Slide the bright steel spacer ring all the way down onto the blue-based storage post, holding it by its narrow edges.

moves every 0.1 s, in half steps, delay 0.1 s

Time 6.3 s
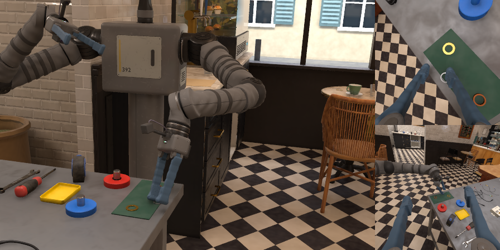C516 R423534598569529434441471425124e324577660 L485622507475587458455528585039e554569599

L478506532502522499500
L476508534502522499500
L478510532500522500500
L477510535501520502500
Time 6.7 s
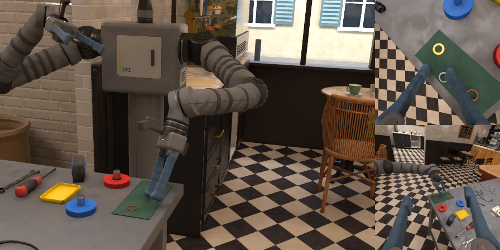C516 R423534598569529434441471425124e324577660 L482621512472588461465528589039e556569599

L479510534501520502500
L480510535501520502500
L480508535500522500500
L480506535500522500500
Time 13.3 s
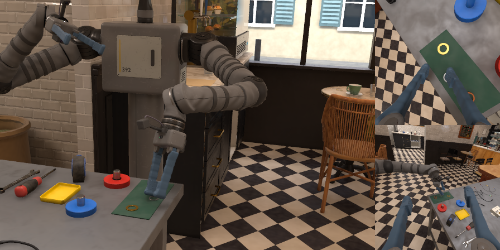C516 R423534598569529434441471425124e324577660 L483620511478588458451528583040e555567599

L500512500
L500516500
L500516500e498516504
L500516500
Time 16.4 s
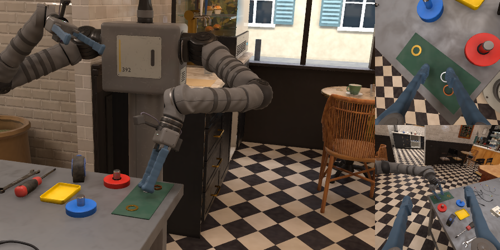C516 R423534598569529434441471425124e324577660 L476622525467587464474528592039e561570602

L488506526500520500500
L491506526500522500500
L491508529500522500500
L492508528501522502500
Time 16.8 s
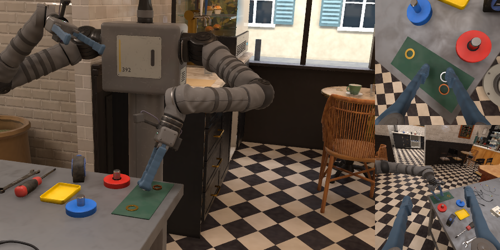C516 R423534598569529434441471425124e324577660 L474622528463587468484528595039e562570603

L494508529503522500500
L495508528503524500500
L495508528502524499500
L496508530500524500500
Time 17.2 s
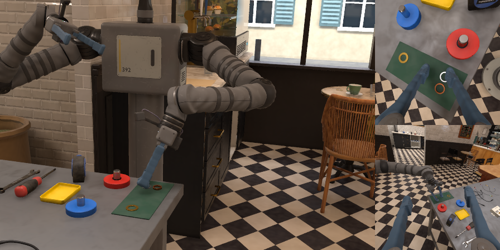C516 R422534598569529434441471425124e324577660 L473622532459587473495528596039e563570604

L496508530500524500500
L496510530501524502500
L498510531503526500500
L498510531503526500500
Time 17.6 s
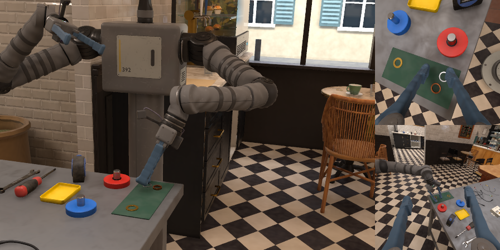C516 R423534598569529434441471425124e324577660 L473621536456587477507528596039e565569605

L498510531502526499500
L499510527500524500500
L500510524500520500500
L500502516
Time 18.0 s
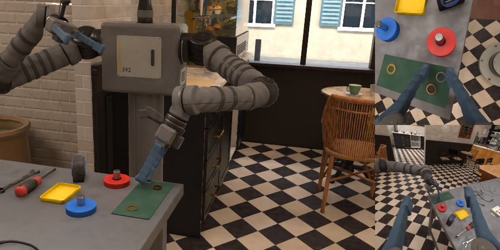C516 R423534598569529434441471425124e324577660 L472622540453587484519528594039e566569605

L502496514
L504492523
L506490529
L509494535500500500500
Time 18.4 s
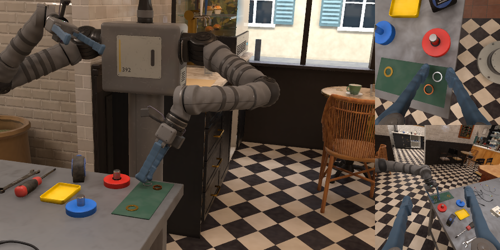C516 R423534598569529434441471425124e324577660 L473622542453587486523528593040e567568606

L510506536
L508522528
L504534517
L502532511
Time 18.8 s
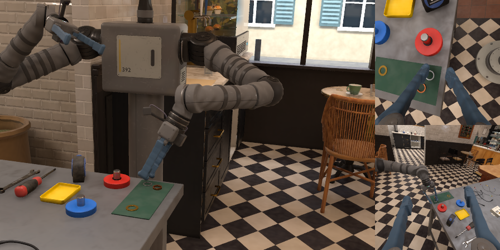C516 R423534598570529434441471425124e324577660 L474623547453587486523528593040e570569608

L502522511
L503510513
L504506517
L504504517
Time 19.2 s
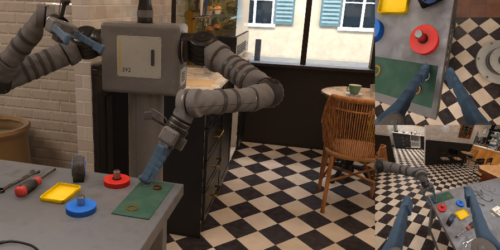C516 R422534598569529434441471425124e324577660 L474626549453587485523528593040e571570610

L503504516
hold
L501502504
L499498496
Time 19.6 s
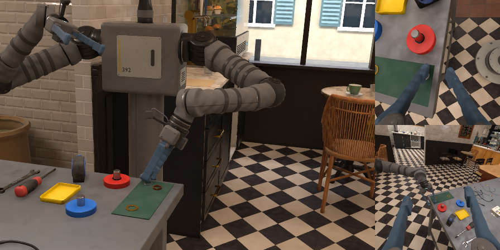C516 R423534598569529434441471425124e324577660 L475626551453587485523528593040e573570611

L497496487
hold
L498496489
L499498496
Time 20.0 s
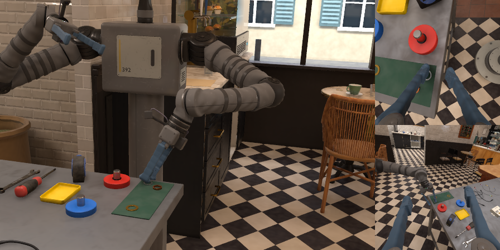C516 R423534598569529434441471425124e324577660 L475625549453587486523528593040e572570610

hold
hold
L504500502
L507502502
L508506503
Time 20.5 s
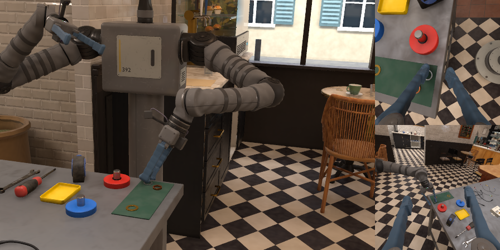C516 R423534598569529434441471425124e324577660 L475625549453587486523528593040e572570610

L507510505
L504508507
L505508512
L506506516
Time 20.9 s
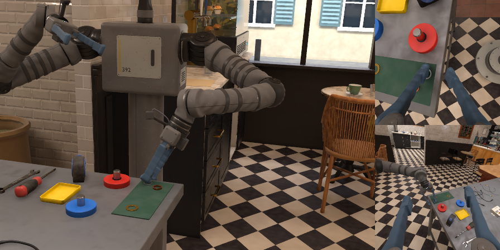C516 R422534598569529434441471425124e324577660 L475626550452587485523528593041e572570610

L506506519
L507506520
L507506520
L504506517
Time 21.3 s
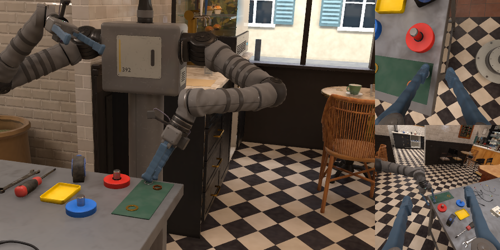C516 R423534598570529434441471425124e324577660 L476626552452587485523529593040e574570612

L505506515
L503502510
L502498509
L501494502
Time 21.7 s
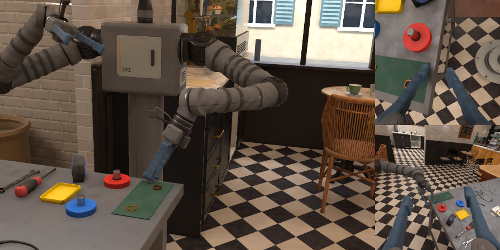C516 R423534598570529434441471425124e324577660 L477626554452587485523529593040e575570613

L498488494
L494488481
L491490471
L491498468
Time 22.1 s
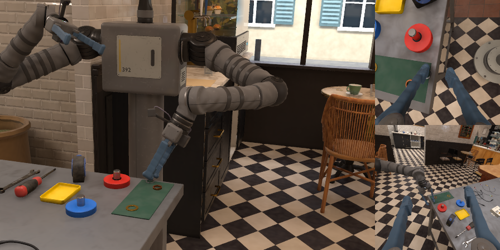C516 R423534598569529434441471425124e324577660 L476624553453587486523528593040e575569612

L492504470
L495506478
hold
hold
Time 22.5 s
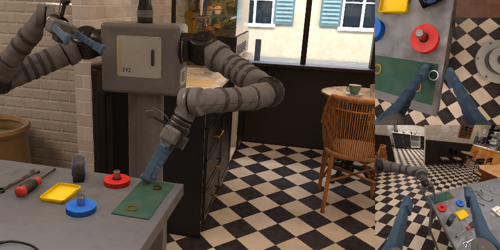C516 R423534598569529434441471425124e324577660 L475625548453587486523527593040e572569610

hold
hold
L499504498
L500508500
L500510503
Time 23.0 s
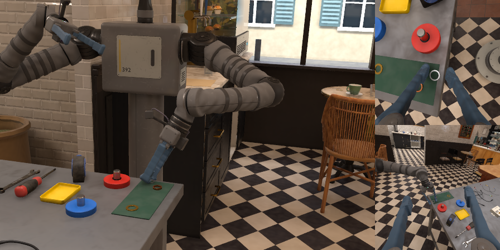C516 R423534598569529434441471425124e324577660 L475625548453587486523528593040e571570609

L502508509
L505504515
L506504519
L504504517
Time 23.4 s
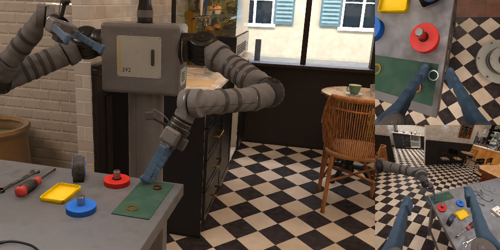C516 R423534598569529434441471425124e324577660 L475626549453587485523528593040e572570610

L505504515
hold
hold
L499500496
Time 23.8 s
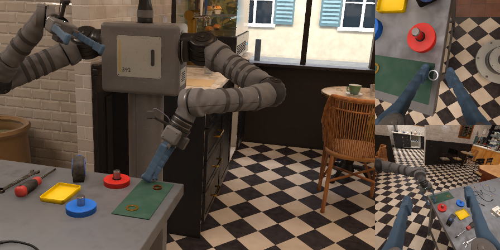C516 R423534598569529434441471425124e324577660 L476626551453587485523528593040e573570611

L495496488
L495496485
hold
hold
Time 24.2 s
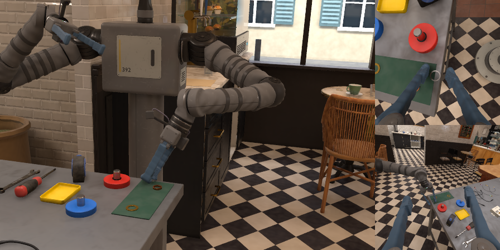C516 R423534598569529434441471425124e324577660 L476625549453587486523528593040e573570610

hold
hold
L500500500500500500488
hold
hold
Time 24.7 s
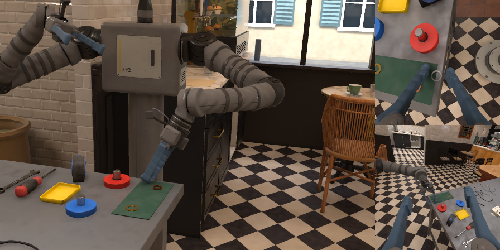C516 R423534598569529434441471425124e324577660 L475625549453587486523528593039e572570610

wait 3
L502502499
L502506499
L500510500
L501516502
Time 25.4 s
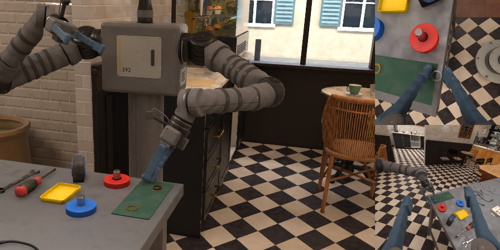C516 R423534598569529434441471425124e324577660 L476625549453587486523528593028e572570610

L501518502
hold
L501518502
hold
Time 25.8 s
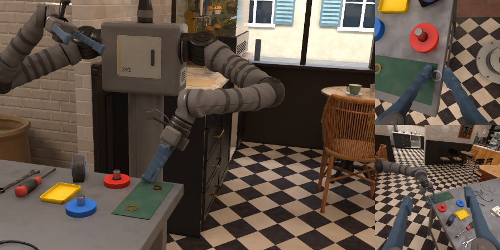C516 R423534598569529434441471425124e324577660 L476626549452587485523529593028e572570610

hold
L500518500504500499492
hold
hold
hold
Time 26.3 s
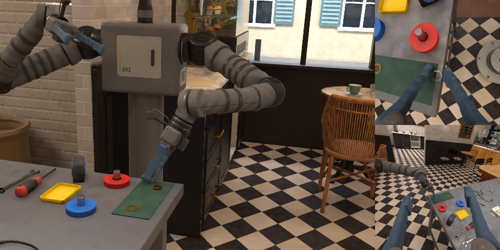C516 R423534598569529434441471425124e324577660 L476626549452586485523529593027e573570611

L501518502
hold
L501518502504500499504
hold
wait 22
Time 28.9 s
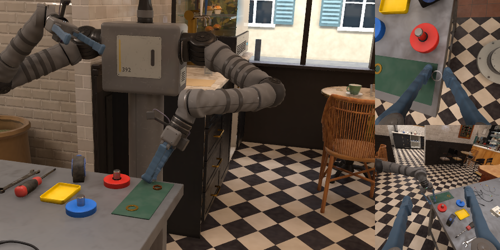C516 R423534598569529434441471425124e324577660 L476626549452586484523530593026e573570611

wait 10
L501514502
L501508502
L501502502
L501496502
L499488498
L498478494
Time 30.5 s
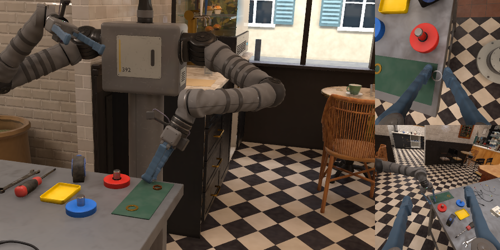C516 R422534598569529434441471425124e324577660 L476625549452587485523529593026e573570611

L494472481502500499504
L493468467
L491474465500500500500
hold
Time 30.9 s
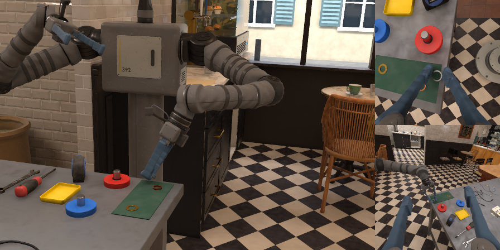C516 R423534598569529434441471425124e324577660 L475621546453587486523528593025e571568609

L495492485
hold
hold
hold
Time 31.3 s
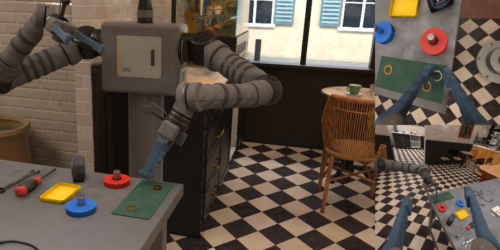C516 R423534598569529434441471425124e324577660 L474620544453587486523527593025e569567607

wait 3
L493494492501492502500
L486486483503482500500
L474476467504470502500
L465470456505462503500
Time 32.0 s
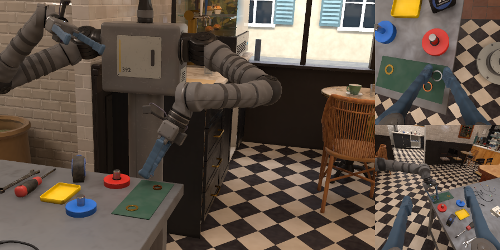C516 R423534598569529434441471425124e324577660 L474619543453587485520527594025e568567606

L457470447505454503500
L455472444505452503500
L452476441505450503500
L452478441505450503500
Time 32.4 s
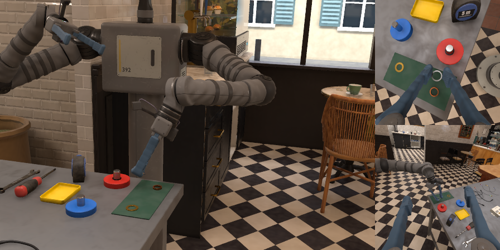C516 R423534598569529434441471425124e324577660 L468615536456587478499524597025e562567602

L451480440505450503500
L451482440507450502500
L451484440507450502500
L451486440507450502500
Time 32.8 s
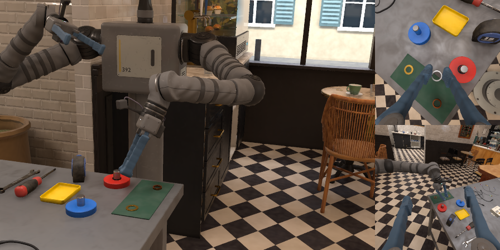C516 R423534598569529434441471425124e324577660 L460612526461587470474520594025e552566596

L452490441505450503500
L452490438505450503500
L452492438505450503500
L452492438505450503500
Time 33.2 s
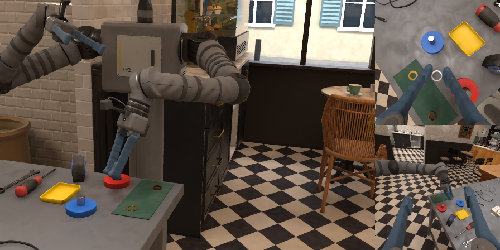C516 R423534598569529434441471425124e324577660 L453610517468588465449516585025e539564592

L451496440505450503500
L451498440505450503500e391466483
L451502440505450503500e380462490
L450506442504452502500e374458495
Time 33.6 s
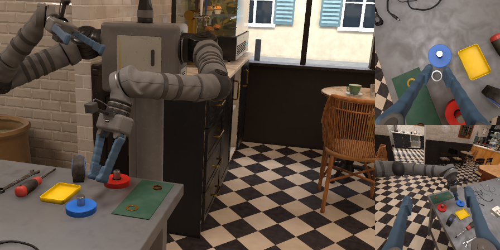C516 R423534598569529434441471425124e324577659 L445609508477589461429511569025e523561589

L454512447504464502500e378464502
L461518455500476500500
L475516468
hold
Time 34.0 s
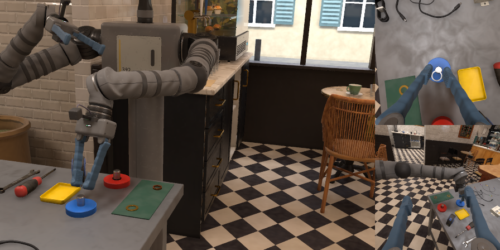C516 R422534598569529434441471425124e324577660 L438611499484590460415509553025e504555588

hold
L500502497500500500500
hold
hold
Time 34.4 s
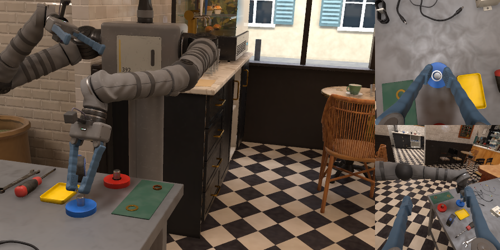C516 R423534598569529434441471425124e324577660 L437612497485590459414509551025e499554589

hold
L498504501
L497510503
L497514503
L498516501
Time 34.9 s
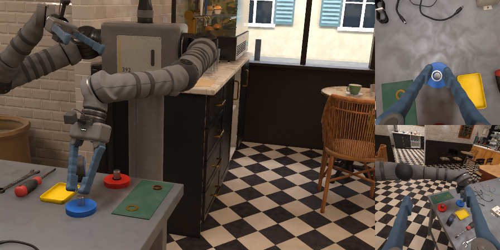C516 R423534598569529434441471425124e324577660 L437613497485590459414509551025e499554589

L498512501
L500508500
L500504500
hold
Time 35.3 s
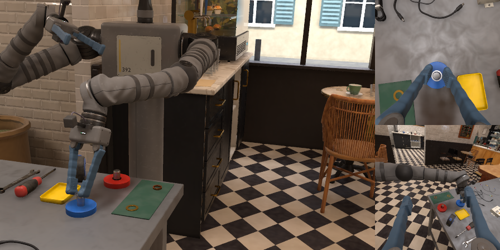C516 R423534598569529434441471425124e324577660 L436615497485590459414509551025e498555589

hold
hold
L503500500
hold
hold
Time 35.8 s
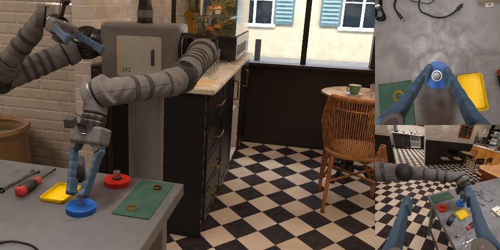C516 R423534598569529434441471425124e324577660 L437615497485590459414509551025e499555589

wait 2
L500502500
hold
L500504500
L500506500
L500510500
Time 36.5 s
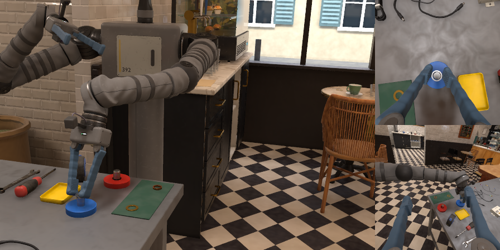C516 R423534598569529434441471425124e324577660 L437615497485590459414509551025e499556589

L500512500
L500514500
L500516500
L500518500
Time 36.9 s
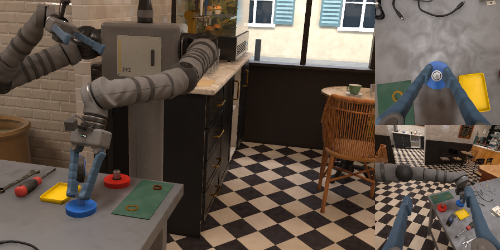C516 R423534598569529434441471425124e324577660 L437617497485590459414509551025e499556589

L500516500
L500516500
L500516500
L500516500
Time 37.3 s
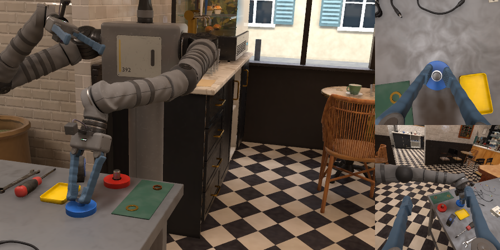C516 R423534598569529434441471425124e324577660 L437619497485590459414509551025e498558590

L500514500
L500514500
L500500500
hold
hold
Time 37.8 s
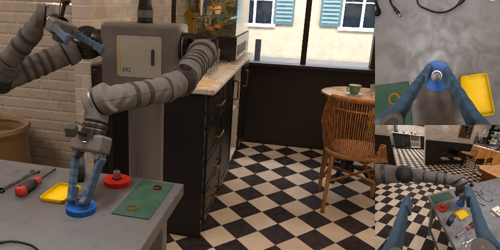C516 R423534598569529434441471425124e324577660 L437620497485590459414509551025e498558590

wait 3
L500500500500500500510
L500500500500500500507
hold
hold
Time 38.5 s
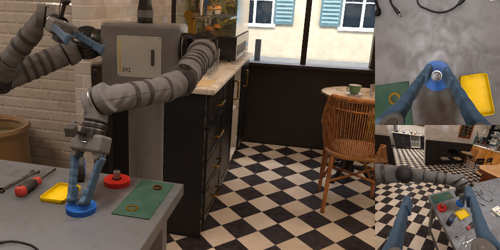C516 R423534598569529434441471425124e324577660 L437620497485590459414509551025e498558590

L500502500501498502500
L500502500501494504500
L502498499502486506500
L502496499503478510500
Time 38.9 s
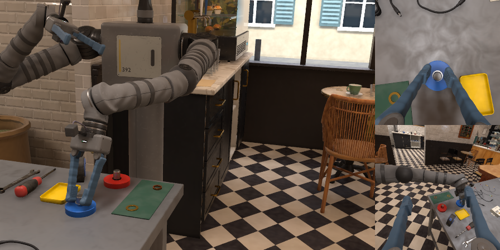C516 R423534598569529434441471425124e324577660 L437620498485590459414508550032e498558590

L502494499505474512500
L502492499505474512500
L503494497502478509500
L502496499
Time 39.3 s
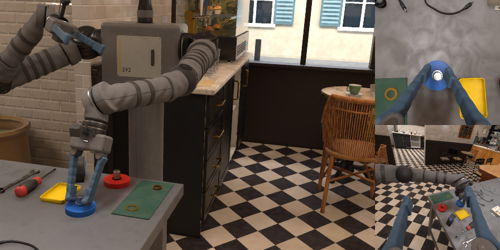C516 R423534598569529434441471425124e324577660 L437619497485590459408502540032e498558590

hold
hold
hold
L500500500501500502500
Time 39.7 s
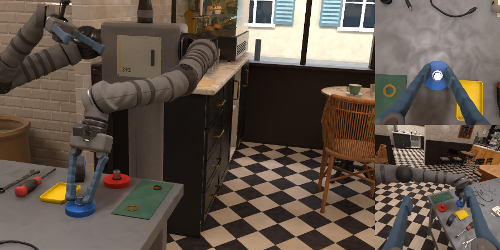C516 R423534598569529434441471425124e324577660 L437619497485590459406500534032e499558590

hold
hold
hold
L500500500500500500490
hold
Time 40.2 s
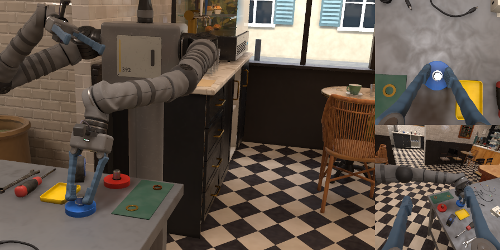C516 R423534598569529434441471425124e324577660 L437619497485590459406500534032e499558590

hold
hold
L500502500
L500506500
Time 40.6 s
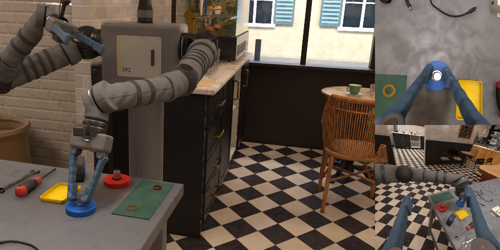C516 R423534598569529434441471425124e324577660 L437619497485590459406500534022e498558590

L500510500
L500514500
L500514500
hold
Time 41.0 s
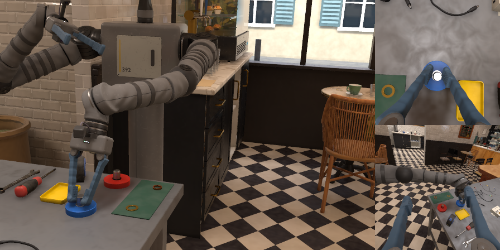C516 R423534598569529434441471425124e324577660 L437620497485590459406500534022e498558590

hold
hold
L501486502500500500528
L501464504
L506432513
